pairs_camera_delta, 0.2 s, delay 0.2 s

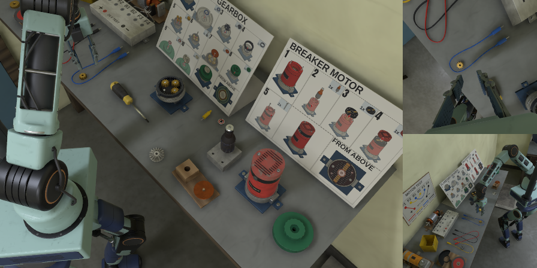R -383 -245 1251, 1 55 83, 91 -34 22, 42. Base. Camera 1005, 0 -55 -84

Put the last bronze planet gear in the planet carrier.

position x=-37 y=+11 z=+39 rotation rx=+0.4 ry=-2.2 rz=-2.7
